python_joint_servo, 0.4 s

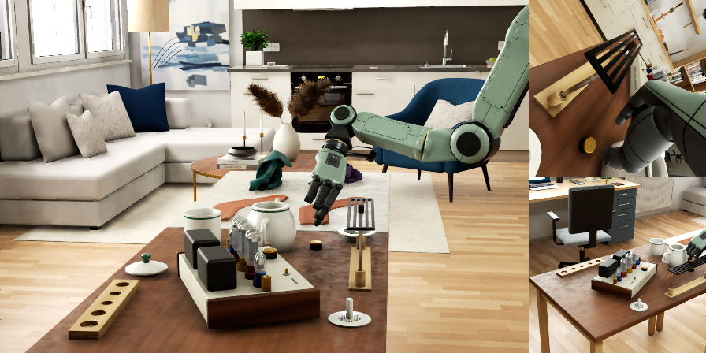R joints 56 19 83 43 -100 -116, 478 -346 86, 32 -17 -93, 49 87 1, 27, tips 19 24 149, 20 88 150, 8 52 90, -13 49 79. Torso joints 694. Base. Camera 1409 1373 548, -41 -89 -18, -91 42 -1
arm.servo_j([0.984, 0.324, 1.448, 0.750, -1.738, -2.022])
arm.gripper.move(0.027)
arm.move_thumb(0.019, 0.024, 0.149)
arm.move_index(0.020, 0.088, 0.150)
arm.move_middle(0.008, 0.052, 0.090)
arm.move_ring(-0.013, 0.049, 0.079)
torso.move(0.694)
base.move(0.000, 0.000, 0.000)

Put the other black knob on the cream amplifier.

arm.servo_j([0.996, 0.339, 1.363, 0.736, -1.693, -2.079])
arm.move_thumb(0.019, 0.023, 0.149)
arm.move_middle(0.007, 0.052, 0.089)
